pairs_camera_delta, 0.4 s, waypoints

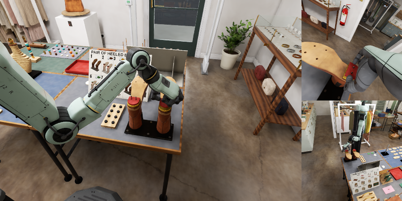R 68 7 749, -5 62 78, 98 19 -9, 30, tips 22 23 131, 22 90 132, 8 54 76, -13 51 68. Base. Camera 714, 1 -76 -65

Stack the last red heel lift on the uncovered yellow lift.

position x=+0 y=+7 z=+5 grip=-15 thumb thumb_x=+0 thumb_y=+8 thumb_z=-2 index index_x=+1 index_y=-6 index_z=-1 middle middle_x=+0 middle_y=+0 middle_z=+0 ring ring_x=+0 ring_y=+0 ring_z=+0 | base forward=+0 left=+0 turn_left=+0.0
